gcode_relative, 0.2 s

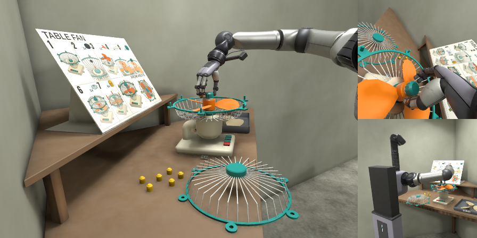R 485 -234 963, 0 0 -100, 57 82 0, 46, tips 12 10 104, 20 69 105, 6 69 105, -8 34 55. Base. Camera 349 541 1096, 30 -92 -27, -95 -30 -4

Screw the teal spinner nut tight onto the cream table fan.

G91 G1 X0.0 Y0.0 Z0.0 A0.0 B0.0 C0.0 S27.4
M100 (thumb) 0.2 12.2 0.0
M100 (index) 0.5 -12.2 0.5
M100 (middle) 0.0 -11.4 0.4
